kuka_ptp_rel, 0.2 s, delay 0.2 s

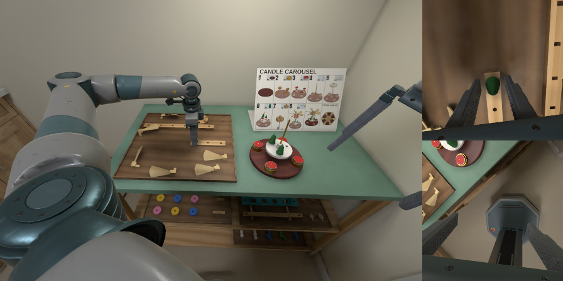R joints 98 29 -65 115 -65 98 -76, 454 -44 310, -10 25 -96, -20 -95 -22, 128. L joints 82 75 -89 110 -95 84 -13, 508 482 35, 0 0 -100, 74 67 0, 44. Torso joints 656. Base. Head 40 43. Camera 119 55 567, 56 47 -68, 64 -77 0

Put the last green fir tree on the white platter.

L: PTP_REL {A1 -0.03, A2 0.11, A3 0.02, A4 0.08, A5 -0.07, A6 -0.03, A7 -0.02}
L: GRIP(0.0)
